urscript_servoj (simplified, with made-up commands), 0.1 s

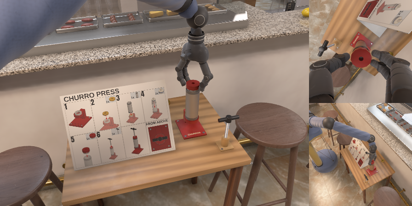R joints -10 120 -38 67 -54 46 49, 402 -1092 251, 0 1 -100, 91 42 0, 58, tips 0 -41 177, 15 40 178, -15 39 178. Torso joints 640. Base. Camera -351 -673 758, 78 -25 -57, -34 -94 -5
servoj([-0.1729, 2.0939, -0.6592, 1.1645, -0.9507, 0.7960, 0.8528])
rq_move(157)
set_thumb([0.000, -0.041, 0.177])
set_index([0.015, 0.040, 0.178])
set_middle([-0.015, 0.039, 0.178])
set_torso([0.640])
set_base([0.000, 0.000, 0.0000])

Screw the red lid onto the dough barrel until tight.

servoj([-0.2130, 2.1407, -0.7286, 1.1965, -0.7935, 0.8480, 0.4864])
rq_move(156)
set_middle([-0.015, 0.040, 0.179])
set_base([0.000, 0.000, -0.0001])
